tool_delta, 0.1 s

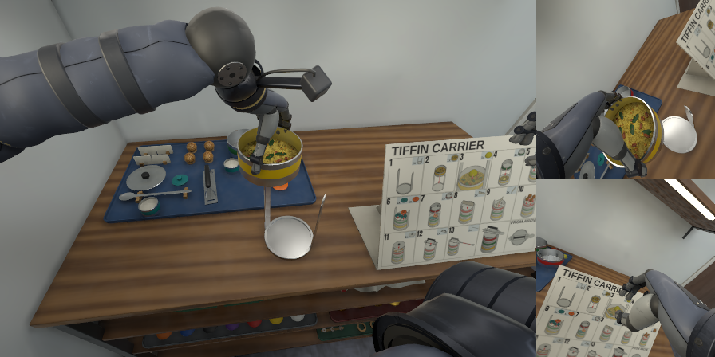R 424 225 302, -14 94 32, 12 -30 95, 26, tips 15 26 124, 24 67 125, 6 67 125, -10 40 66, -21 39 59. L 7 267 358, 0 100 1, -40 1 -92, 96, tips 16 22 117, 22 -113 120, 4 -112 123, -13 -108 121, -28 -104 102. Head -26 44. Camera 549, 0 70 72, 100 0 0

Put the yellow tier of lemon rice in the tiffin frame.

R500500500t500500500i500499500m500500501r500500500l500500500 L537535508499500516500t497496501i499510504m500510502r501503501l500500500
